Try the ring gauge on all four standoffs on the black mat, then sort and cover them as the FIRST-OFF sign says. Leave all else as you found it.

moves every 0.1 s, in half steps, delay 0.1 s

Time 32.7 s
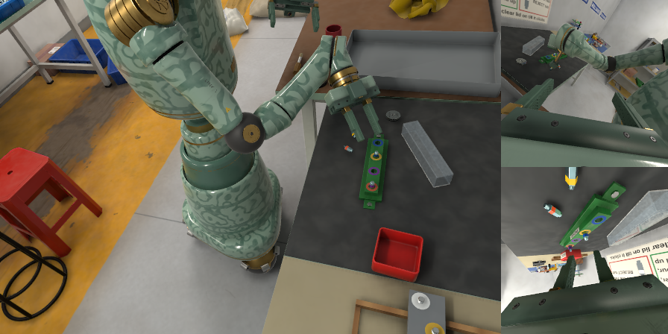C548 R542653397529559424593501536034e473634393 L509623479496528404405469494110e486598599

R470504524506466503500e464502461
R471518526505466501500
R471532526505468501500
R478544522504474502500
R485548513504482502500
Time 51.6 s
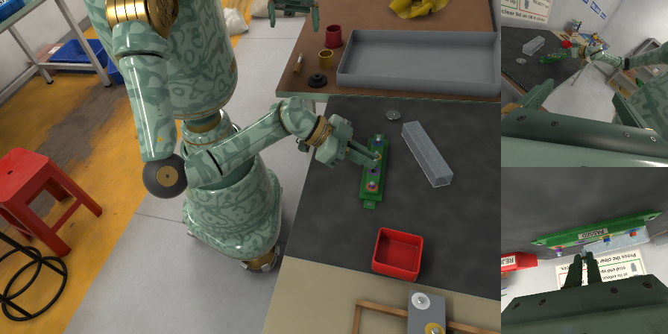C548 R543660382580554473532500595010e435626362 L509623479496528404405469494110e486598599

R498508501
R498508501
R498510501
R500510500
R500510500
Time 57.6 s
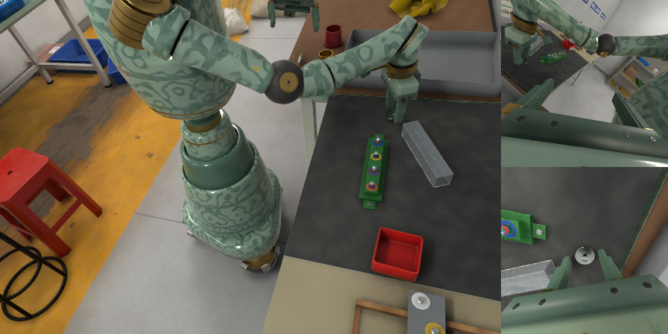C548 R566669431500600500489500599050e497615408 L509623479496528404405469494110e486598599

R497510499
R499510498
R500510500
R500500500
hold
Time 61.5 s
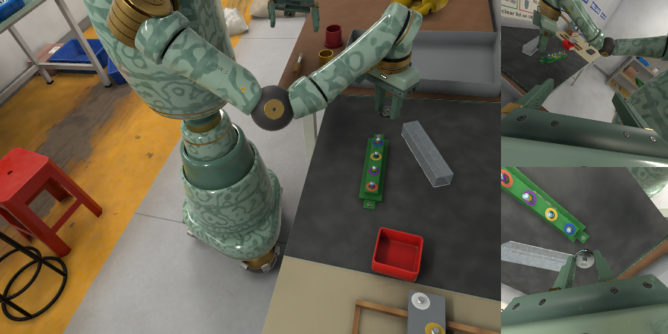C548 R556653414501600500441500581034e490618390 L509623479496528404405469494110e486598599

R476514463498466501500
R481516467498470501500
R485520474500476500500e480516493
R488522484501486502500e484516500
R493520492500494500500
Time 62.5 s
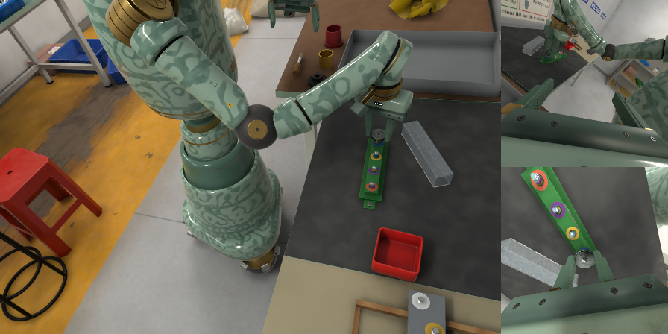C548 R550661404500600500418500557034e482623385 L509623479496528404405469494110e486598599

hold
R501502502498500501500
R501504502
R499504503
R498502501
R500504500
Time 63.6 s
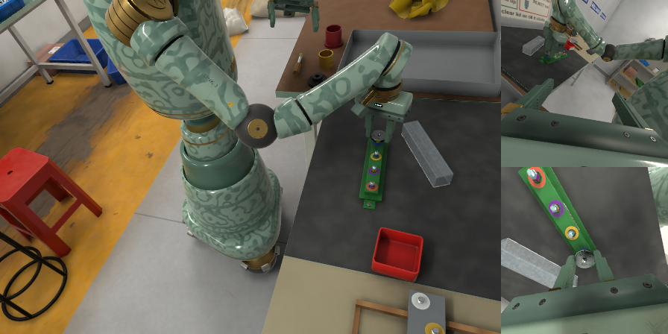C548 R550662405500600499418500557034e482623385 L509623479496528404405469494110e486598599

hold
hold
R499504498500526500500
R499506498500570500500
R498508501500598500500
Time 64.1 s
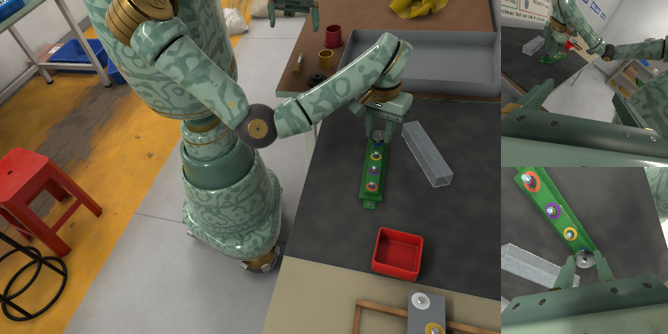C548 R550662405500600499427500568034e482623385 L509623479496528404405469494110e486598599

R498506501499608498500
R498506501499610498500
R498506501502610499500
R498508501502612499500
R498508501500612500500
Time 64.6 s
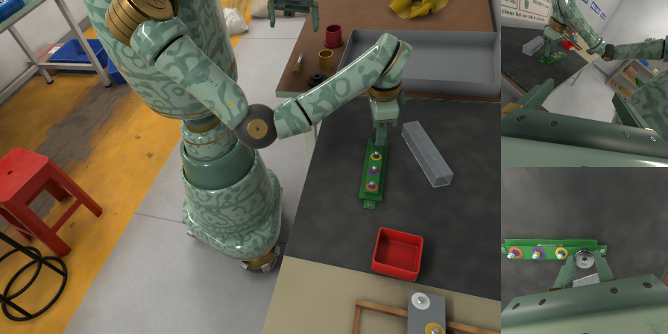C548 R550663404500600499518501598034e482623385 L509623479496528404405469494110e486598599

R498508501500610500500
R498508501500610500500
R498508501500594500500
R498508501500566500500
R498508501500546500500
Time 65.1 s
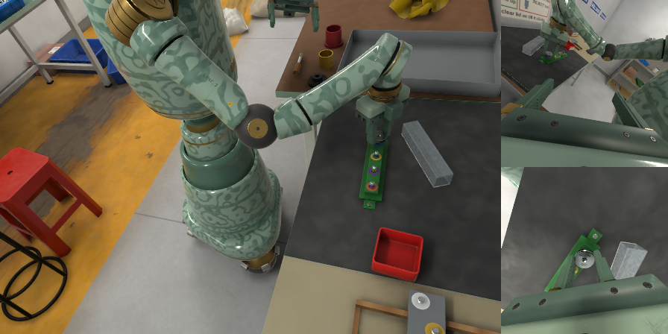C548 R550663405500600499590501544034e482623385 L509623479496528404405469494110e486598599

R498508501500538500500
R498506501500536500500
R498508501500536500500
R498508501500554500500
R498508501500582500500
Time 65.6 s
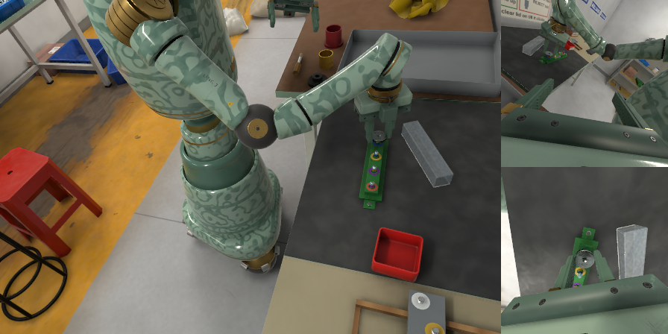C548 R550663405500600499600500508034e482623385 L509623479496528404405469494110e486598599

R498506501500602500500
R498508501500610500500
R498508501502610499500
R498508501502610499500
R498508501500594500500
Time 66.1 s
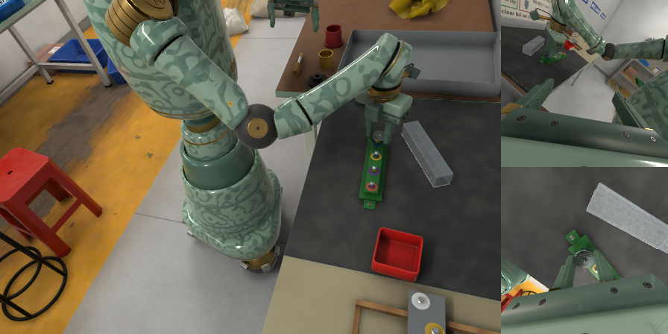C548 R550663404500600499564499423034e482622384 L509623479496528404405469494110e486598599

R498508501500566500500
R498508501500546500500
R498508501500538500500
R498508501500536500500
R498508501500536500500
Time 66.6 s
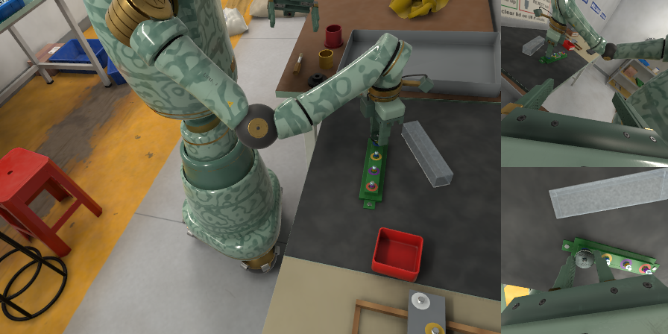C548 R550663404500600499516499401034e482622384 L509623479496528404405469494110e486598599

R498508501500552500500
R498508501500582500500
R498508501502602499500
R498508501502610499500
R498508501500610500500
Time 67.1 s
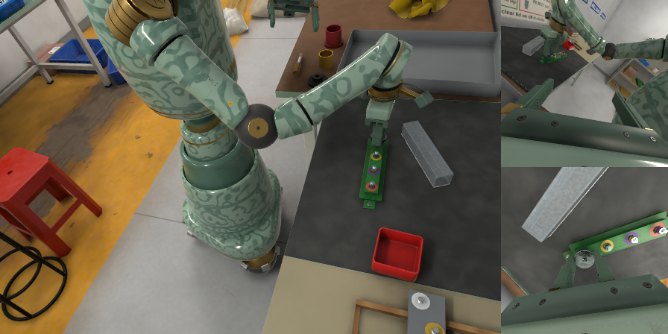C548 R550663404500600499449499414034e482622384 L509623479496528404405469494110e486598599

R498508501500610500500
R498508501499610498500
R498508501499610498500
R498508501502586499500
R498508501502542499500
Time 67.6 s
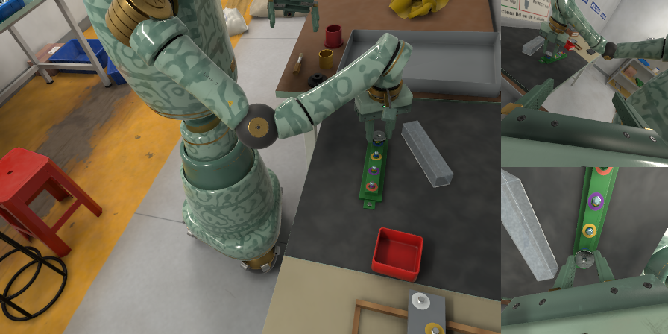C548 R550663404500600499400499497034e482622383 L509623479496528404405469494110e486598599

R498508501500512500500
hold
hold
R500502500
R498502501500500500512
hold
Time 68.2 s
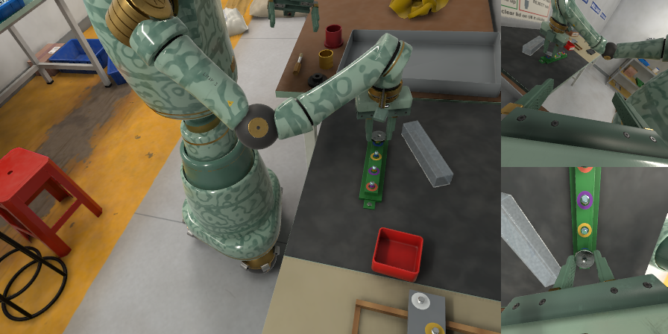C548 R550663404500600499400500508034e482621383 L509623479496528404405469494110e486598599

R498502501500490500500
R498500501500452500500
R500500500501412502500
R500500500501394502500
R500500500501392502500e499502503
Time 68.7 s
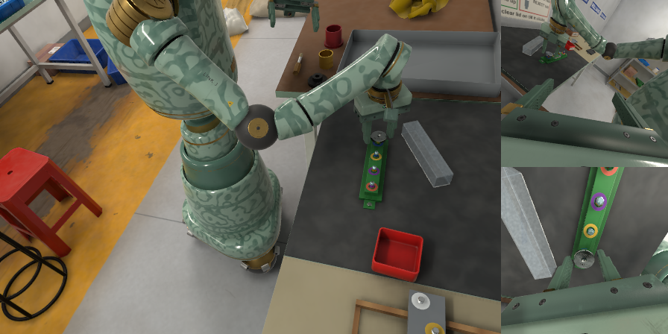C548 R550663404499600499404499474046e482621383 L509623479496528404405469494110e486598599

R498498501500390500500
R498498501500390500500
R500500500499390503500
R500500500499390503500e503502505
R500500500501390502500
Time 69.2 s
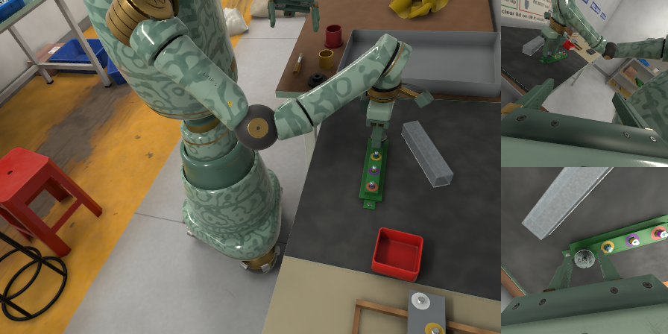C548 R550663405500600499472499404046e482621382 L509623479496528404405469494110e486598599

R498498501501390502500
R500498500500390500500
R500500500500390500500e499502503
R500500500501390502500
R498500501499390503500
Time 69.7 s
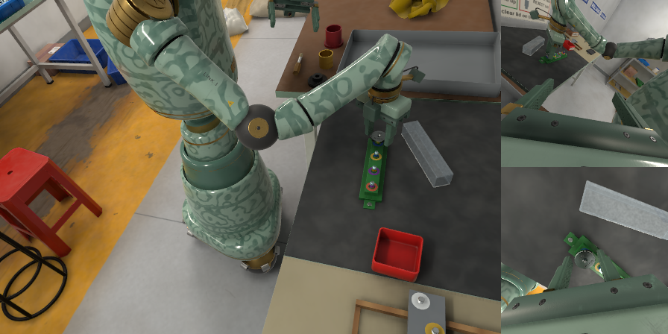C548 R550663405500600499568500427046e482621383 L509623479496528404405469494110e486598599

R497498499500390500500
R500498500500390500500e499504503
R500500500501390502500
R500500500501390502500
R499498498500390500500
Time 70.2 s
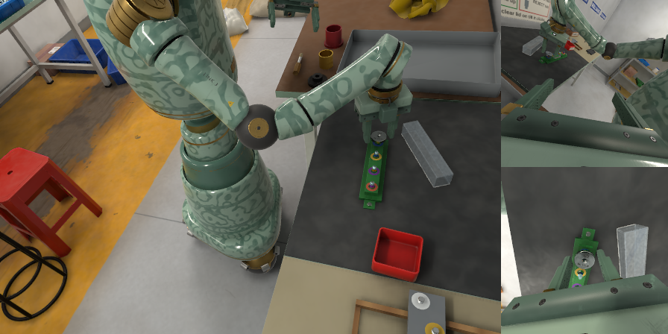C548 R550663405499600499598501521046e482621383 L509623479496528404405469494110e486598599

R498498501500390500500e498502504
R498500501500390500500
R500500500501390502500
R499500498499390503500
R500498500500390500500e499502503
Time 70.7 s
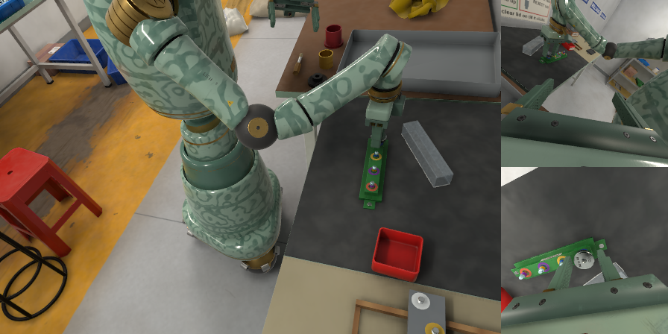C548 R550663405500600499541501591046e482621383 L509623479496528404405469494110e486598599

R500498500500390500500
R498500501500390500500
R499500498501390502500
R500498500501398502500e501504502
R500498500500436500500
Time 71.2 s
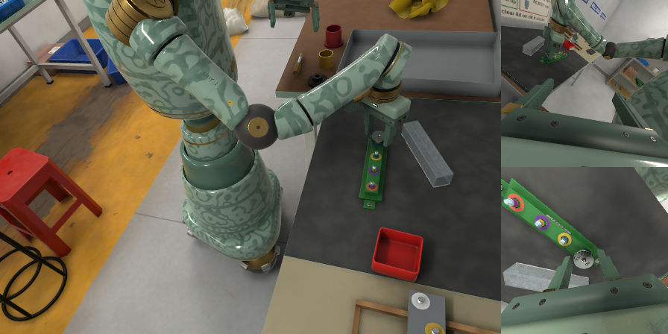C548 R550663405500600499443501582046e482621382 L509623479496528404405469494110e486598599

hold
hold
R498500501500500500500
hold
hold
R499498498
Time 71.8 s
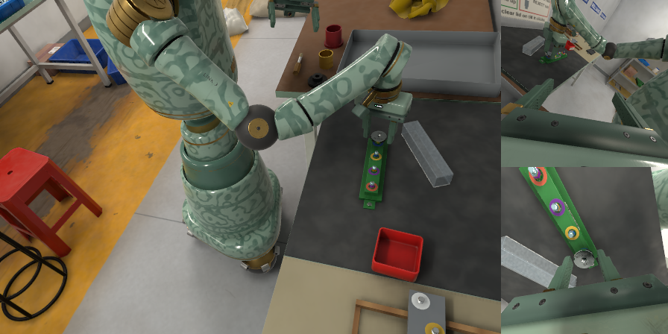C548 R550663405500600499416500554046e482622383 L509623479496528404405469494110e486598599

R499498498500500500478
R499498498500502500500
R498498501500510500500
R498498501500546500500
R500498500500586500500
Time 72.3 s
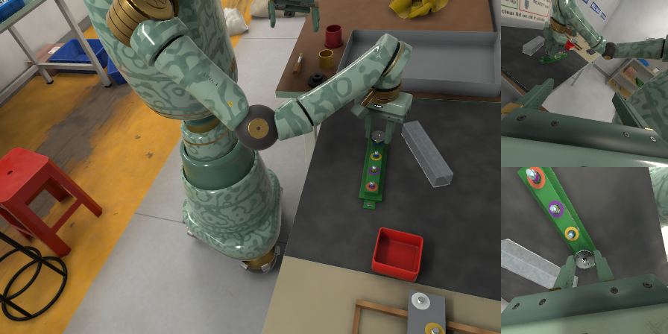C548 R550663404500600499418500557034e482621382 L509623479496528404405469494110e486598599

R500498500499606498500
R500498500499610498500e498502504
R498498501501610497500
R498500501501610497500
R500500500499610498500
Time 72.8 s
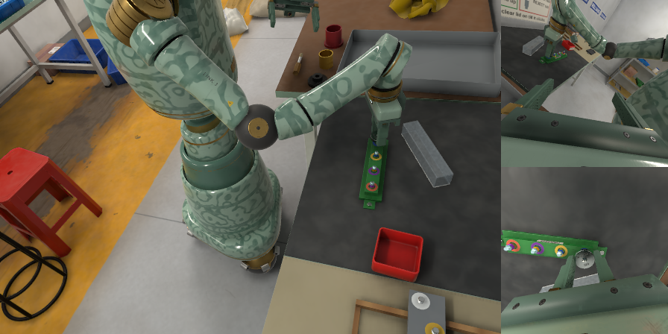C548 R550663404500600499507501600034e482621383 L509623479496528404405469494110e486598599

R500500500500610500500
R499498498500610500500e499502503
R499498498499610498500
R500500500499610498500
R500500500499610498500
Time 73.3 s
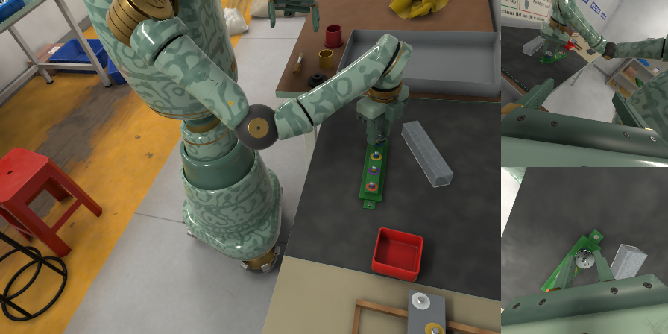C548 R550663404500600499589501545034e482621382 L509623479496528404405469494110e486598599

R498498501500610500500
R497498499500610500500e499502503
R499500498499610498500
R499500498499604498500
R498500501500580500500
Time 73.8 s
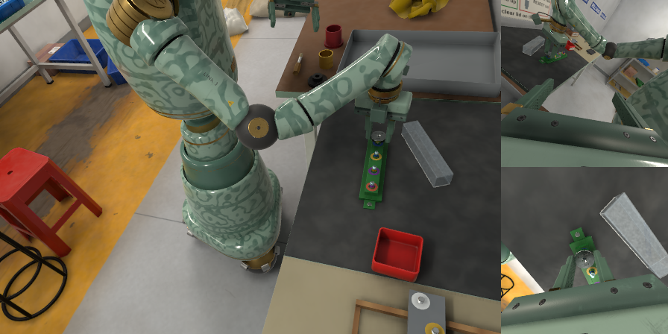C548 R550663404500600499585500447034e482621382 L509623479496528404405469494110e486598599

R498498501500552500500
R497498499500538500500
R497500499500536500500
R497500499500536500500
R497500499500542500500
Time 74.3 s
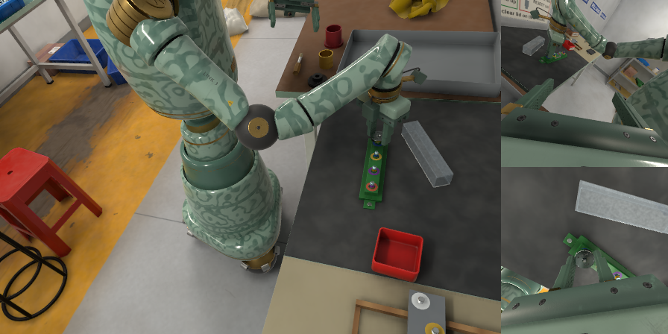C548 R550663404500600499552499414034e482621382 L509623479496528404405469494110e486598599

R497500499500566500500e500504504
R498500501500594500500
R498500501500606500500
R498500501500610500500
R497500499500610500500e499502503
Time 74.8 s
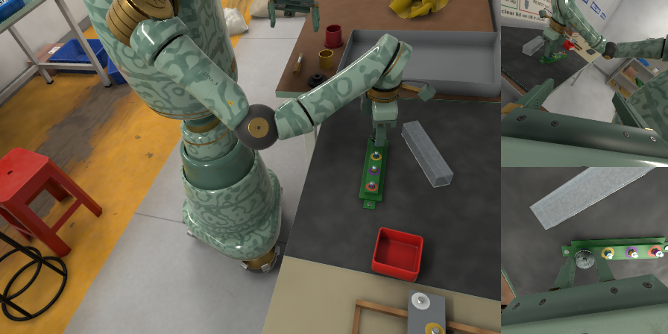C548 R550663404500600499488499401034e482621382 L509623479496528404405469494110e486598599

R497500499501610497500
R498500501499610498500
R498500501500610500500
R498500501502610499500
R498500501501602497500e498504504
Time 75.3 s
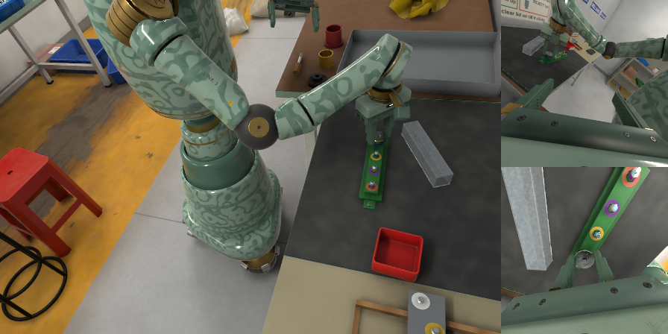C548 R550663404499600499405499470034e482621382 L509623479496528404405469494110e486598599

R498500501500564500500
R498500501500522500500
hold
hold
R498500501501500502512
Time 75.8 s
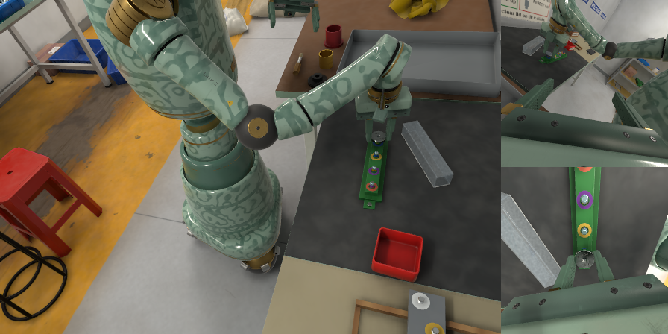C548 R550663404500600499400500508034e482621383 L509623479496528404405469494110e486598599

R498500501501490502500
R500498500500452500500
R499498498500412500500
R499498498501394502500
R500498500501390502500e501502502
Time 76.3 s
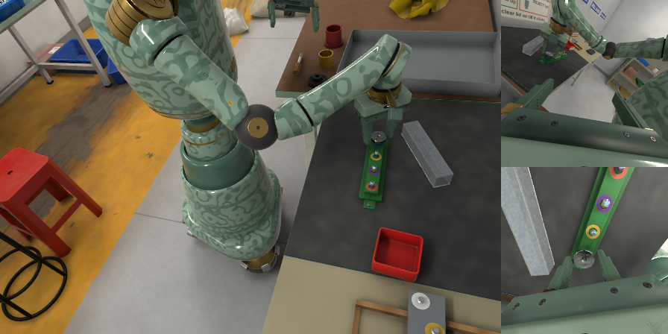C548 R550663404500600499403499474046e482621382 L509623479496528404405469494110e486598599

R500498500500390500500
R500500500500390500500
R500500500499390503500
R500498500499390503500e500502504
R500498500501390502500
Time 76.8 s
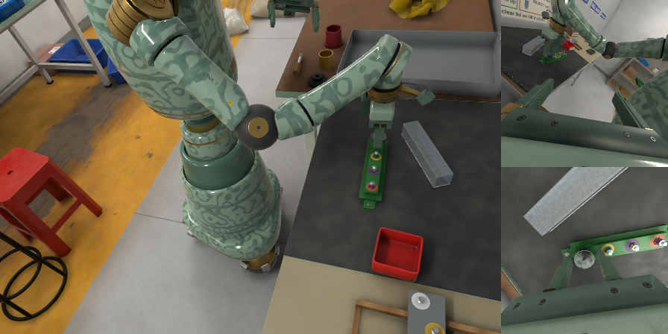C548 R550663404499600499483499402046e482621382 L509623479496528404405469494110e486598599

R498500501501390502500
R497498499500390500500
R500498500500390500500e499502503
R500500500501390502500
R500500500499390503500
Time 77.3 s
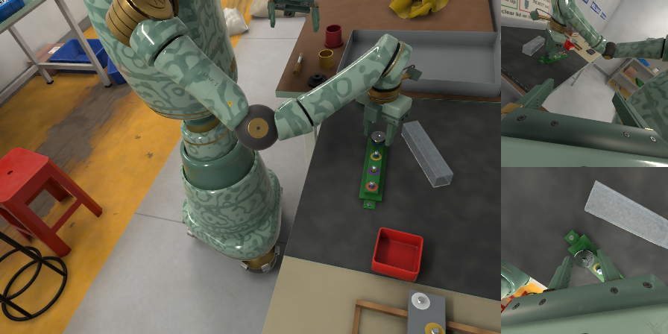C548 R550663404500600499568500427046e482621382 L509623479496528404405469494110e486598599

R499498498500390500500
R498498501500390500500e498504501
R498500501500390500500
R500500500501396502500
R500498500500420500500
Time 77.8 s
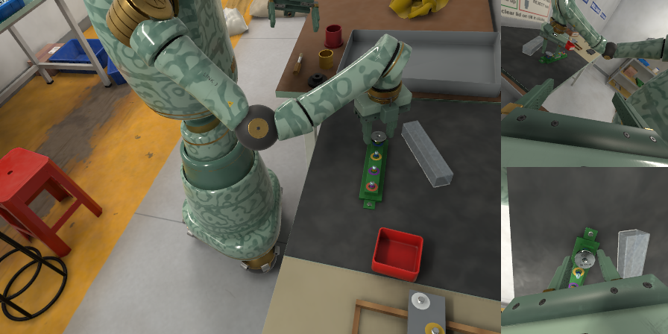C548 R550663405500600499598500522046e482621382 L509623479496528404405469494110e486598599

R500498500500448500500
R497500499500462500500
R499500498500464500500e499504505
R500500500500464500500
R498498501500460500500
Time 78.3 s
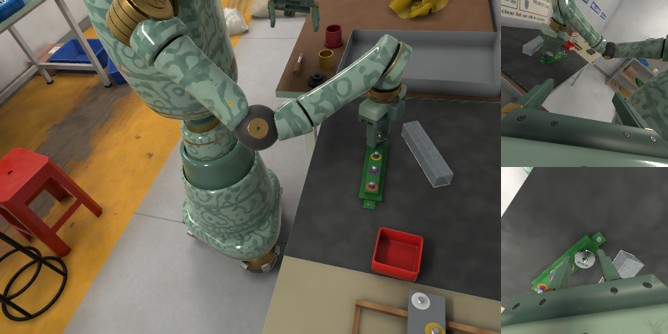C548 R550663404500600499570501571046e482621382 L509623479496528404405469494110e486598599

R498500501498434501500
R500500500498406501500
R500498500501394502500e501502502
R500498500501390502500
R498500501501390502500
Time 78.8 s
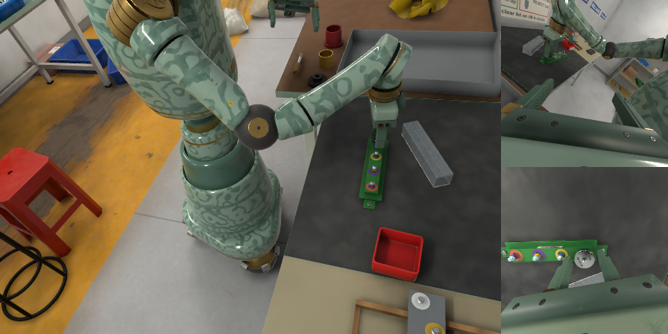C548 R550663404499600499501501600046e482621382 L509623479496528404405469494110e486598599

R500498500501390502500
R500498500500390500500e499502503
R499498498500398500478
R498500501501436502500
R500500500500486500500
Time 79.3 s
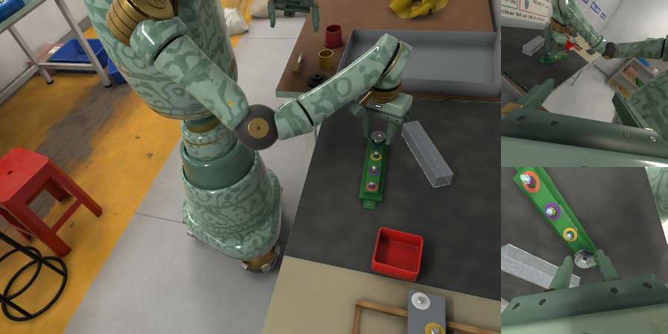C548 R550663404500600499418500558035e482621382 L509623479496528404405469494110e486598599

R498500501500544500500
R498500501500588500500
R500500500499608498500e498502504
R500500500499610498500
R498500501501610497500
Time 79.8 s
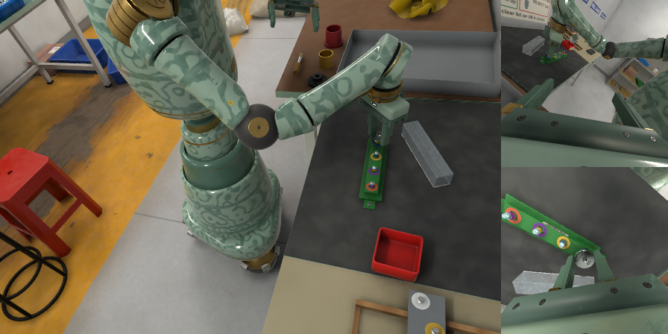C548 R550663404499600499466501594034e482621382 L509623479496528404405469494110e486598599

R498500501501610497500
R500500500499608498500e499502503
R500500500500610500500
R500500500500612500500
R500500500499610498500
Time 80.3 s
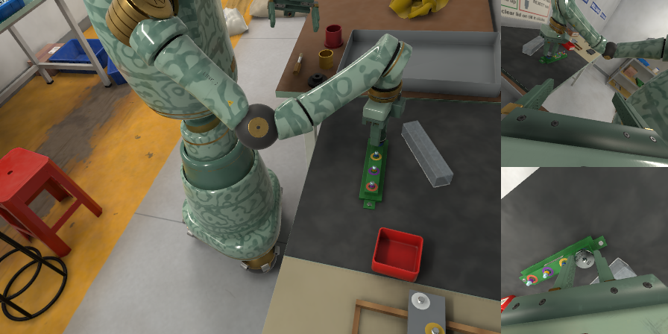C548 R550663404499600499564501577034e482621382 L509623479496528404405469494110e486598599

R499500498499608498500e499504503
R499500498499604498500
R500500500500580500500
R500500500500552500500
R499500498499540498500
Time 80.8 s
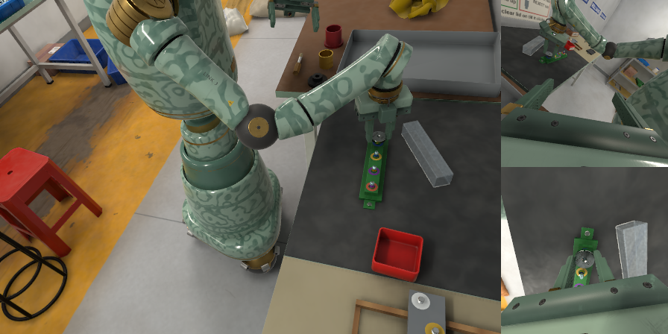C548 R550663405499600499600501501034e482621383 L509623479496528404405469494110e486598599

R497500499499536498500
R499500498500536500500
R499500498500542500500
R499500498500566500500
R499500498500592500500e500504504
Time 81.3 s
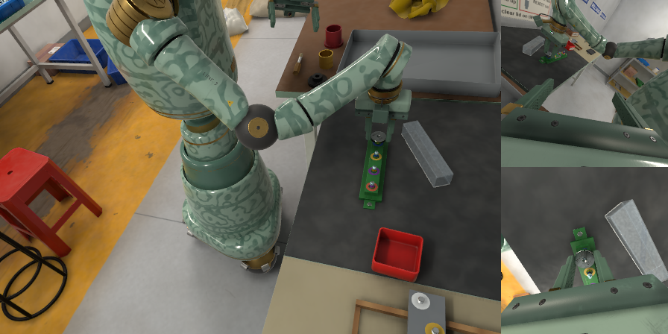C548 R550663404500600499593500462034e482621382 L509623479496528404405469494110e486598599

R497500499499608498500
R497500499497610499500
R497500499500610500500
R497500499500610500500
R497502499500610500500e500502504
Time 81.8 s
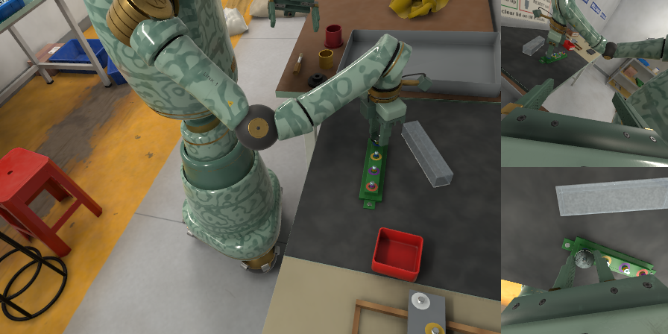C548 R550663404500600499518499402034e482621382 L509623479496528404405469494110e486598599

R497502499500610500500
R497502499500610500500
R497502499500610500500
R498502501500610500500e500504504
R498502501500610500500
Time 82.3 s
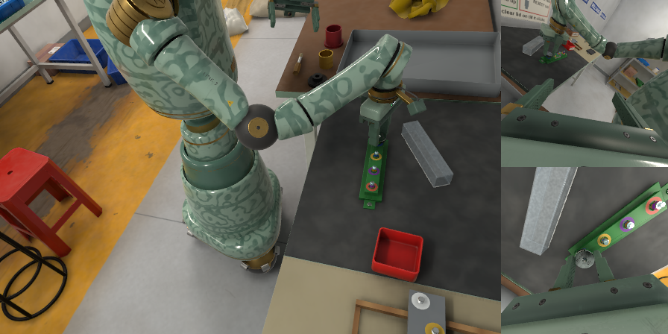C548 R550663404500600499432499427034e482621382 L509623479496528404405469494110e486598599

R498502501499610498500
R498502501499602498500
R498502501500564500500
hold
hold
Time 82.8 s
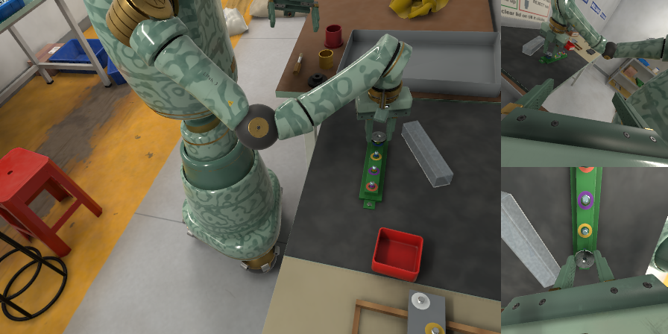C548 R550663404499600499400500508034e482621382 L509623479496528404405469494110e486598599

hold
R498502501502498499512
R498502501502490499500
R500500500500452500500
R500498500499412503500e501502506
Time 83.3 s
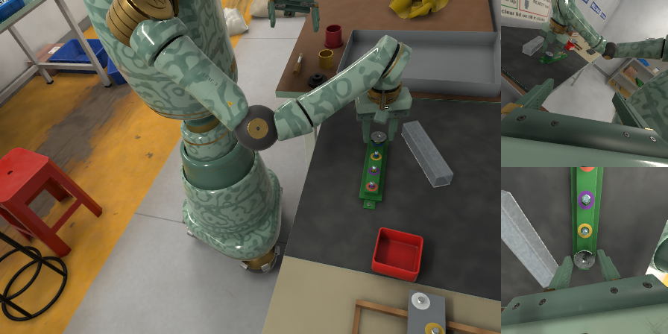C548 R550664404500600499400500501046e482621382 L509623479496528404405469494110e486598599

R500498500501392502500
R498498501501390502500
R498498501500390500500
R500498500500390500500
R500500500499390503500e500502504
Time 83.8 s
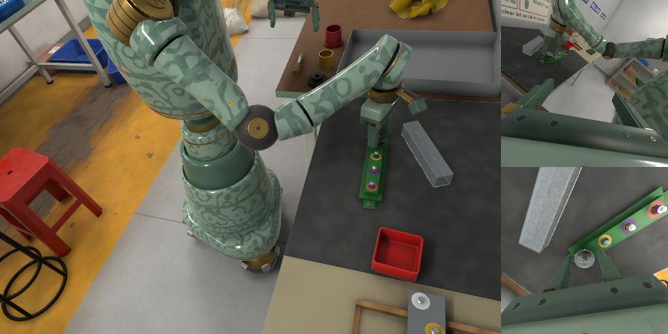C548 R550663404500600499436499423046e482621382 L509623479496528404405469494110e486598599

R500500500499390503500
R498500501501390502500
R500498500500390500500
R500498500500390500500e499502503
R500498500501390502500
